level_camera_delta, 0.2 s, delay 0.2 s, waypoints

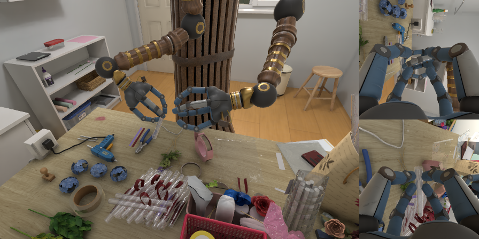R -100 480 662, 67 74 -10, 37 -44 -81, 24, tips 0 -23 178, 21 0 178, 1 21 177, -20 -1 178. L -11 392 553, -96 26 8, -24 -68 -69, 52, tips 0 36 179, 35 0 179, 0 -35 179, -36 0 178. Camera 1361, -2 61 79, 100 3 0

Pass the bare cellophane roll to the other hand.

R503492499498498492486t500502499i495496498m498496498r504503498 L499500500500500500499t500500500i500500500m500500500r500500500
